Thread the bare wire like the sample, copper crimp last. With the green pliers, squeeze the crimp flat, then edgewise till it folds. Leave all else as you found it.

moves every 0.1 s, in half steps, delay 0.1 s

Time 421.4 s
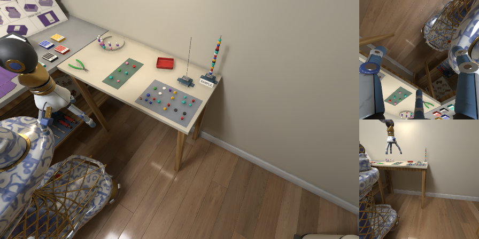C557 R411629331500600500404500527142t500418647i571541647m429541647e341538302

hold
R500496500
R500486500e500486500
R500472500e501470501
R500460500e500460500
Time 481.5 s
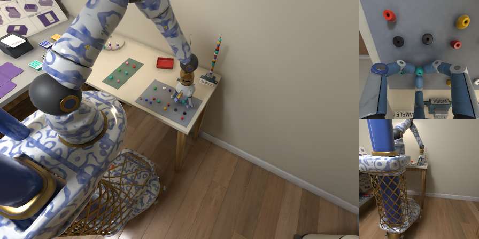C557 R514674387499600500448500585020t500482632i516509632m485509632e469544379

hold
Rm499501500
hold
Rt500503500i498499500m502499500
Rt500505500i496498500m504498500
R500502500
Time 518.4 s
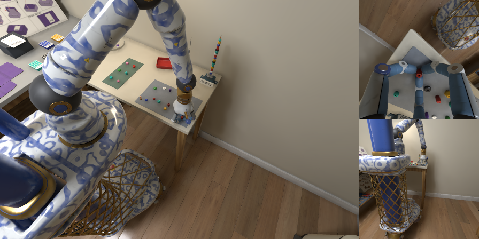C557 R511674363500600501405500531011t500487633i512507633m488507633e482536355

Rt500501498i498499498m502499498
hold
hold
hold
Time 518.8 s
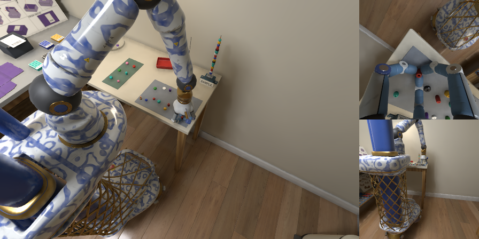C557 R511674363500600500405500531010t500487632i511506632m489506632e482536355

Rt500502500
hold
hold
Rt500503499i496497498m504497498
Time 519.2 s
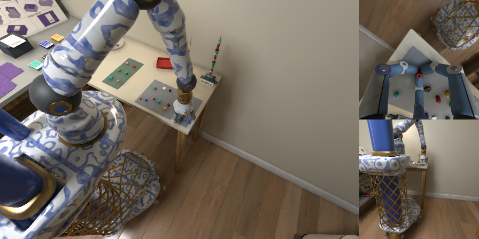C557 R511674363500600500405500531010t500487632i511507632m489507632e482536355

R500498500t500505498i493496496m507495496
R500482500
R500458503t500505497i493496496
R498434516
R501420533
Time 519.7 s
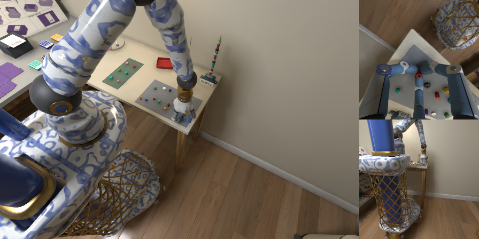C557 R511668364500600500405500531008t500488632i510506631m489506632e476530355

R502418551
R504420564
R504418569
R504420569
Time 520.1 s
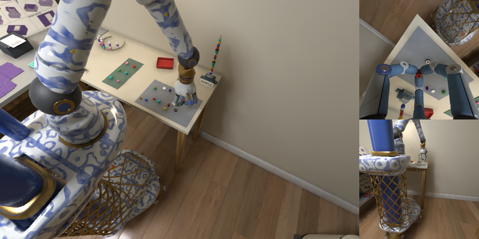C557 R511652374500600500405500531008t500488632i510506632m489506632e467524356

R505420571
R505420571
R504422569
R504420569
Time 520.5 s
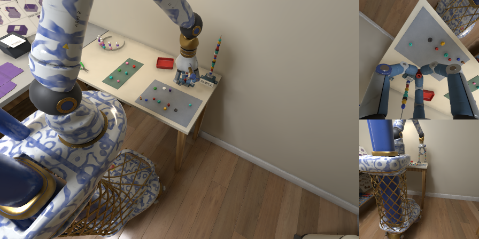C557 R512634389500600500405500531008t500488632i510506632m489506632e458519357

R504422569
R504422569
R506424572
R509426572
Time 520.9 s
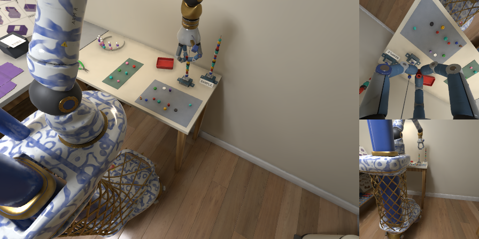C557 R513614406500600500405500531008t500488632i510506632m489506632e455519360

R514436571e505520534
R516446568
R518466555
R517486537
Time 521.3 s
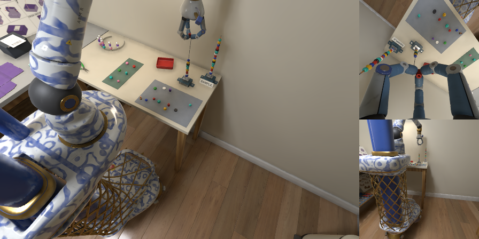C557 R515602420500600499405500531008t500488632i510506632m489506632e456523366

R513496518
hold
hold
hold
